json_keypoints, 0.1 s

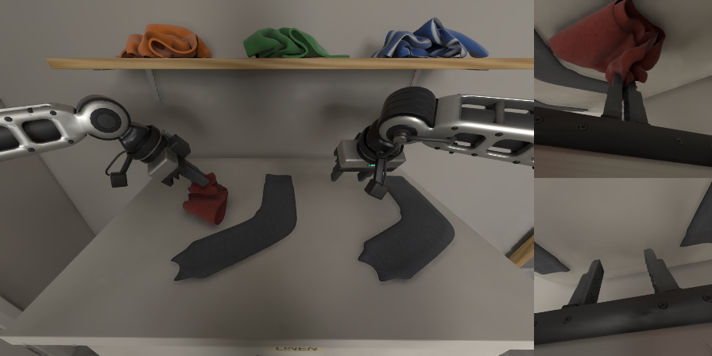R 521 -197 879, 57 -1 -82, 1 100 0, 55. L 511 153 877, 38 -48 -79, 89 41 18, 5. Base. Head 0 32. Camera 130 0 1119, 85 0 -53, 0 -100 0
{"right": {"points": [452.6, -195.9, 977.2, 521.2, -234.1, 879.1, 521.7, -159.3, 878.7]}, "left": {"points": [465.1, 211.0, 972.1, 521.9, 158.4, 879.6, 499.9, 148.4, 875.1]}, "base": [0.0, 0.0, 0.000], "head": [-0.001, 0.560]}

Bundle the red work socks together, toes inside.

{"right": {"points": [452.5, -196.1, 977.1, 521.1, -234.3, 879.0, 521.6, -159.6, 878.7]}, "left": {"points": [450.0, 209.7, 966.9, 507.9, 158.9, 874.1, 485.7, 149.6, 868.7]}}
